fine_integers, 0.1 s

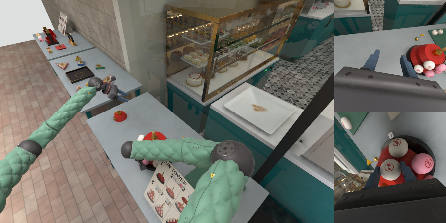R 723 105 137, 57 -22 -79, -64 48 -60, 54. L 915 461 290, 54 -54 -64, -71 -71 0, 56. Base. Camera 313 -254 998, 61 39 -69, 53 -85 -1
72321,10547,13741,-12386,23165,-6770,5360,91479,46057,28952,23867,-9908,11167,5604,0,0,0

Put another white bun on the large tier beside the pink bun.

72417,10629,13679,-12397,23172,-6776,6360,91535,46073,28900,23867,-9907,11160,5604,8,9,2
